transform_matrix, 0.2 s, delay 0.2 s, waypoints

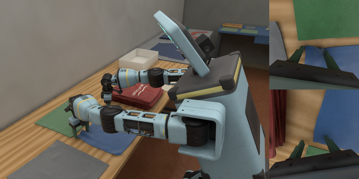R 692 -113 28, 5 -7 -100, -51 86 -9, 68. L 683 178 20, 1 0 -100, -25 -97 0, 68. Base. Camera -25 881 813, 41 -78 -47, -89 -47 0
right matrix: -0.860 -0.507 0.054 0.692 -0.510 0.857 -0.072 -0.113 -0.010 -0.090 -0.996 0.028; gripper: 0.068
left matrix: 0.967 -0.253 0.012 0.683 -0.253 -0.967 -0.001 0.178 0.012 -0.002 -1.000 0.020; gripper: 0.068
base: 0.000 0.000 0.000

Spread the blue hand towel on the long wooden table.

right matrix: -0.860 -0.507 0.054 0.692 -0.509 0.857 -0.076 -0.113 -0.008 -0.093 -0.996 0.048
left matrix: 0.968 -0.252 0.012 0.683 -0.252 -0.968 0.002 0.178 0.011 -0.005 -1.000 0.040
